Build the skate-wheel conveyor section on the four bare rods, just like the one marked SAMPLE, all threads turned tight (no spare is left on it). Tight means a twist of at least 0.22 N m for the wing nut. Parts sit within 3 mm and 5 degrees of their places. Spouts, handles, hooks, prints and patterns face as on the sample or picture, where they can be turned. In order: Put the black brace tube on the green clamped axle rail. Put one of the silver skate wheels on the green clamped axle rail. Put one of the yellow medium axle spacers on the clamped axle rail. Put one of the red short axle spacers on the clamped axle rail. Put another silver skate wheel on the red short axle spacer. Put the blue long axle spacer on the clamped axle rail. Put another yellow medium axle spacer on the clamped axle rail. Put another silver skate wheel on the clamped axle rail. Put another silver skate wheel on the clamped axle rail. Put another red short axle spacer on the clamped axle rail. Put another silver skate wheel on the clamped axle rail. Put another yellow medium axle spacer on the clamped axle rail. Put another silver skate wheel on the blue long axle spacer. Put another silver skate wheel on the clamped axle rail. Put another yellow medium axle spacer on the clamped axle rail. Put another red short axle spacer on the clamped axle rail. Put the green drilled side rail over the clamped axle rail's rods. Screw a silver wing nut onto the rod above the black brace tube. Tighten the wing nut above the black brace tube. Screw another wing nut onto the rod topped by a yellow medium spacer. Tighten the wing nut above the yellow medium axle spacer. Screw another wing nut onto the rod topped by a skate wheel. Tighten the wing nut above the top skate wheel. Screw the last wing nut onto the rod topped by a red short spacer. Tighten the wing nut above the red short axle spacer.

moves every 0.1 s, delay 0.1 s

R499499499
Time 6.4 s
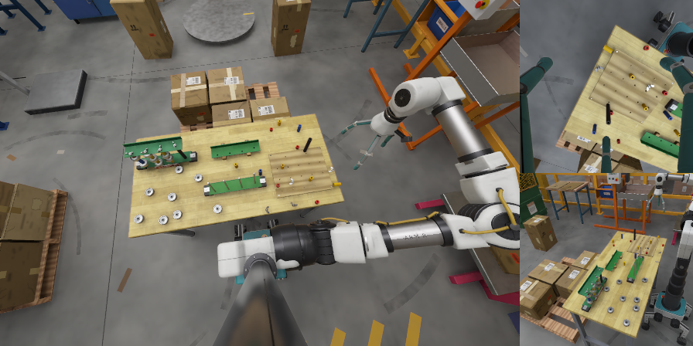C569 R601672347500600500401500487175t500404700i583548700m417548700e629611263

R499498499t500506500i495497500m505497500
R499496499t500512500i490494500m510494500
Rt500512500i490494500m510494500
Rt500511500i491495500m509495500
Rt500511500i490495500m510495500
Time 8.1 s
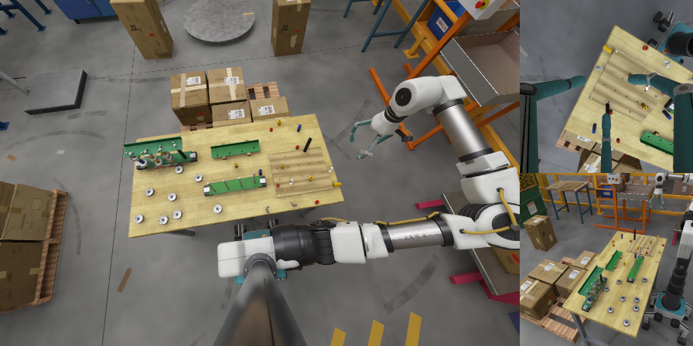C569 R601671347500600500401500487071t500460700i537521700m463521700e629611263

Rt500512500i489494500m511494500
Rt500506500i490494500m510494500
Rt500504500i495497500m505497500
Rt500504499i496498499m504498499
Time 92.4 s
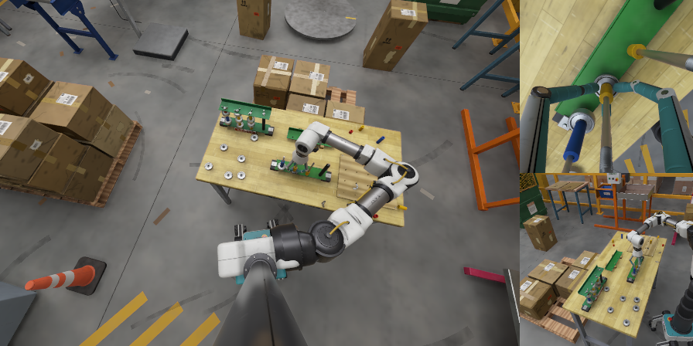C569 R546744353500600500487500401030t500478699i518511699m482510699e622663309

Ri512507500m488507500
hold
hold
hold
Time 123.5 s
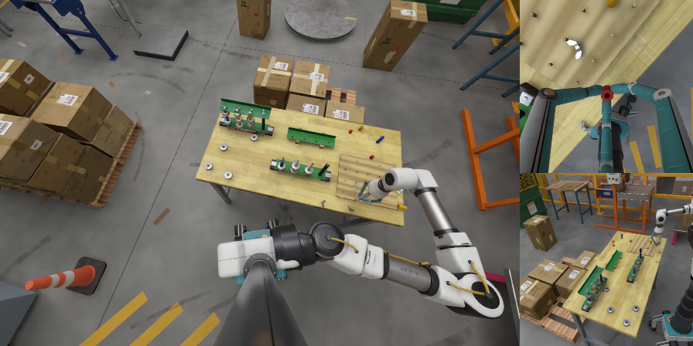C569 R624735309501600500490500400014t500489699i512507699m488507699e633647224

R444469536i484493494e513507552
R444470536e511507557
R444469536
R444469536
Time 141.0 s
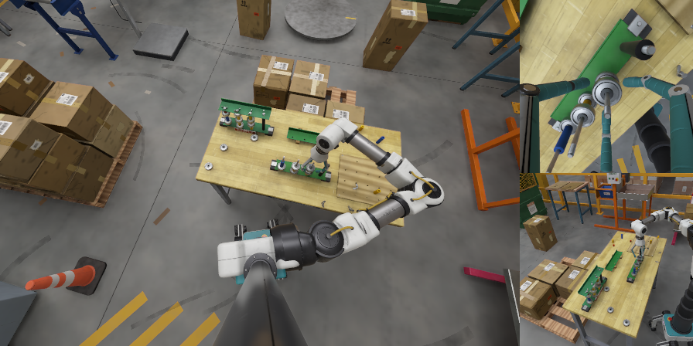C569 R564730350500600500490500400059t500464699i531518699m469518699e632657292

R508473496
R518465493
R532461489
R545463485
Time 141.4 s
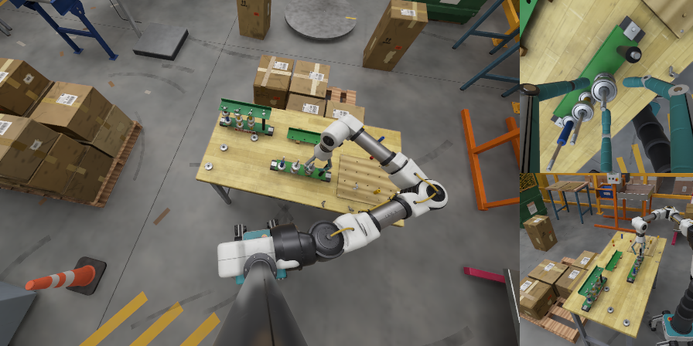C569 R567722349500600500490500400059t500464699i531518699m469518699e633655290

R555473483
R562486481
R564501480e513494439
R564513480e509496440
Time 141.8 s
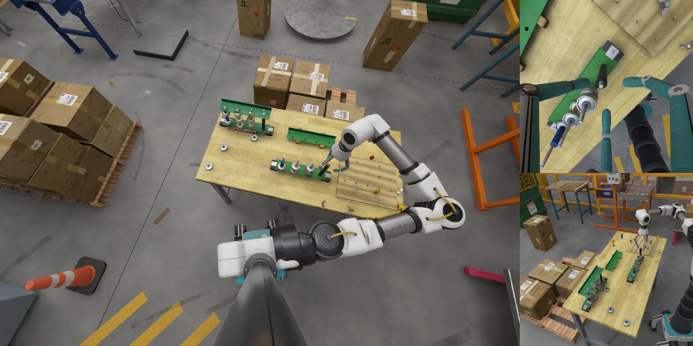C569 R584715344499600500490500400059t500464699i531518699m469518699e637652276

R563519480e506498443
R563522480
R563523480
R563524480
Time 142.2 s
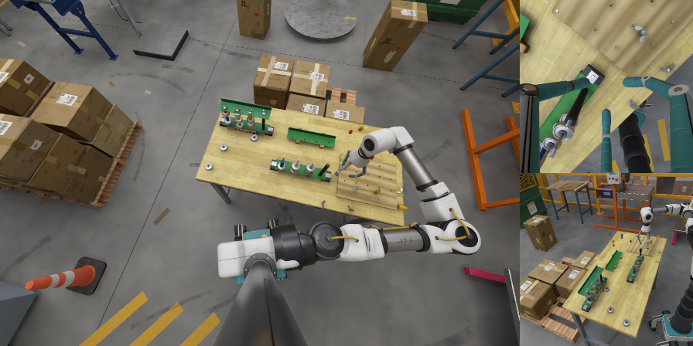C569 R604720338499600500490500400059t500464699i531518699m469518699e639650258

R564524480
R564523480
R564523480e497498471
R563523480e497500476
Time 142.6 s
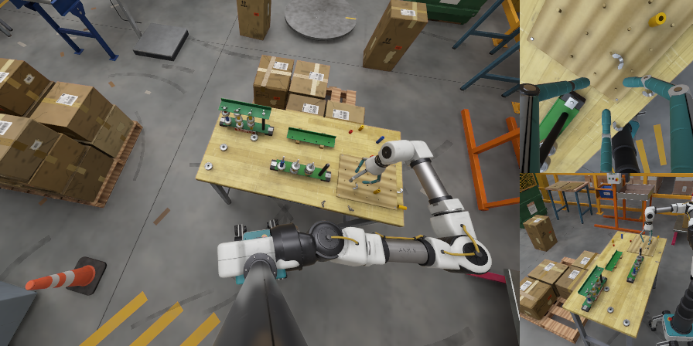C569 R624728333499600500490500400059t500464699i531518699m469518699e638648246

R563524480e497500481
R562523480e498502487
R559522481
R554519483
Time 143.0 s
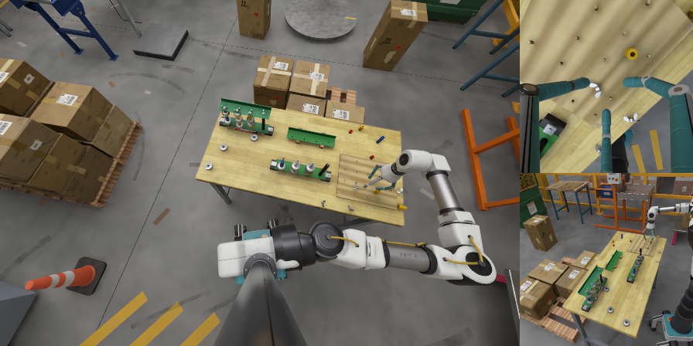C569 R644736327499600500490500400059t500464699i531518699m469518699e637648239

R543515486
R531511490500500499500
R517506495
R508502497
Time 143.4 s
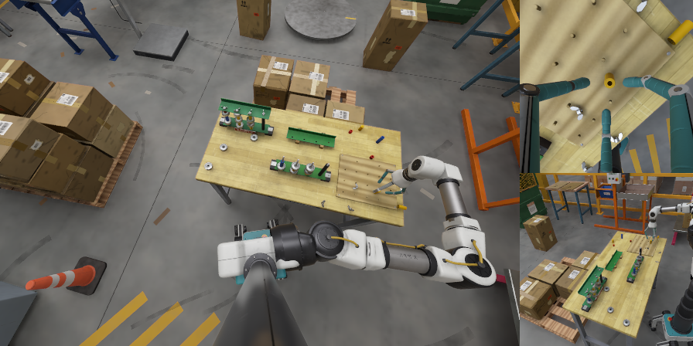C569 R657741323499600500490500400059t500464699i531518699m469518699e637648237

hold
hold
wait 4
R498499500
R498499501
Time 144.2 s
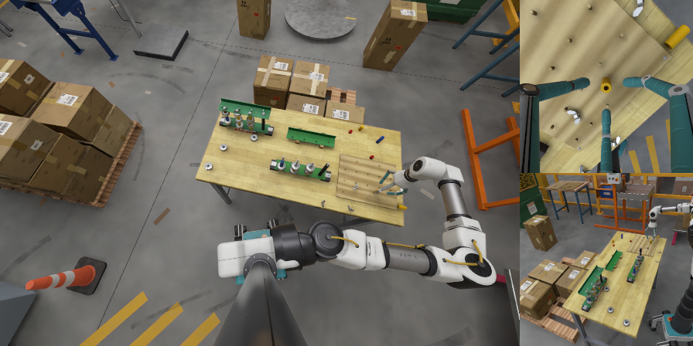C569 R659742322500600500490500400059t500464699i531518699m469518699e637648237

hold
hold
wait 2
R498504499t500505500i496497500m505497500
R498511498t500510500i491494500m509495500
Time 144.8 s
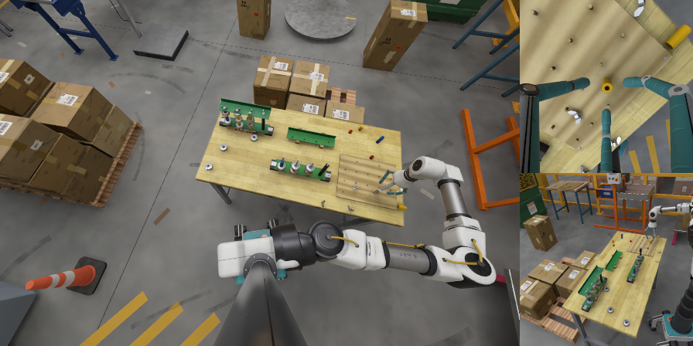C569 R658742323500600500490500400059t500464699i531518699m469518699e637648238

R498520498t500511500i490494500m510494500
R499526498t500502500i496498499m504498499
R499527499t500507498i490495497m510494497e502508510
R499522499t500499500i500501500m500500501
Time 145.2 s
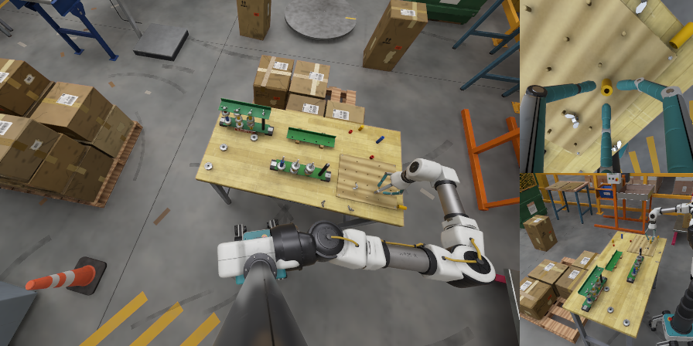C569 R658747322500600500490500400037t500475699i522512699m479512699e637648239

R498514500t500505499i495497499m505497499
Rt500499502i503501502m497502502
Rt500501500i498498500m503498499
Rt500506499i492495498m508495498
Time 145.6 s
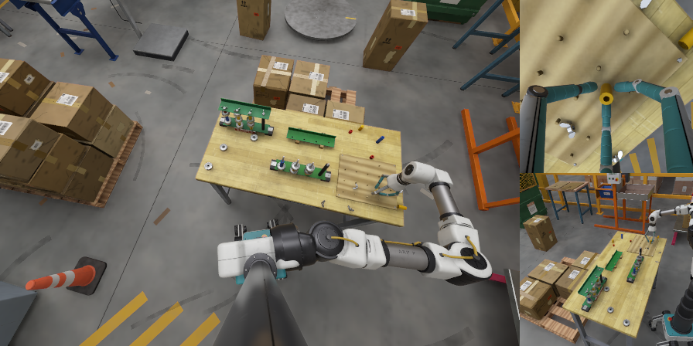C569 R658753322500600500490500400029t500478698i518510698m483510698e637650240

Rt500500501i501501501m498501501
Rt500498501
Rm493504502
Rt500503500i498499500m503499500
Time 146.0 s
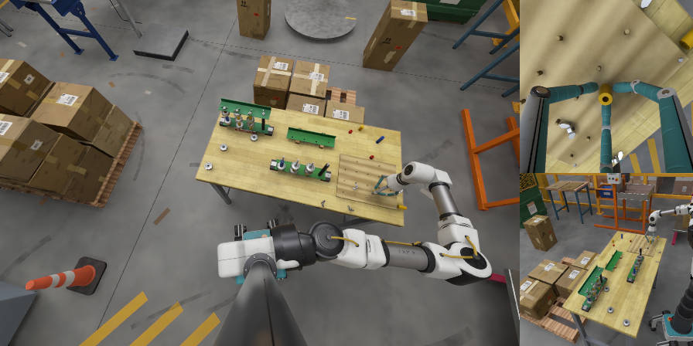C569 R658753322500600500490500400029t500478700i518510699m482510699e637650240

Rt500505500i495497500m505497500
Rt500505500
Rt500505500i496498500m504497500
Rt500505500i496497500m505497500
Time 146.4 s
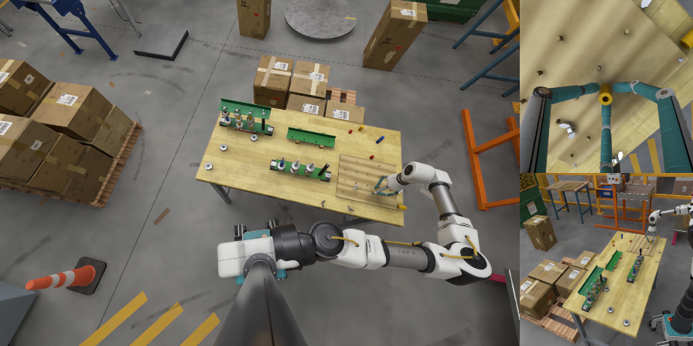C569 R658753322500600500490500400023t500482699i515509700m485509700e637650240

Rt500505500i496497500
Rt500501500i499499500m501500500
Rt500505498i493496497m507496497
Rt500511496i486492494m514492494
